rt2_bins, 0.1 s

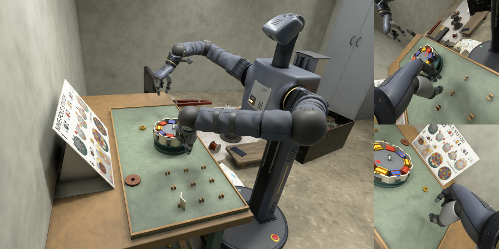R 481 -289 175, 0 1 -100, 92 39 0, 20, tips 15 22 124, 15 72 126, 6 44 74, -10 40 66, -21 39 59. L 489 127 112, -3 -4 -100, 32 95 -5, 16, tips 14 -31 125, 23 -63 126, 6 -62 125, -10 -40 66, -21 -39 59. Base. Camera 795 808 628, -34 -81 -48, -93 34 9

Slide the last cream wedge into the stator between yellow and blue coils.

0 128 128 128 128 128 128 203 128 128 128 128 128 128 128 128 128 128 128 128 128 128 128 134 140 125 129 128 161 213 128 128 128 128 128 128 128 128 128 128 128 128 128 128 128 128 128 128
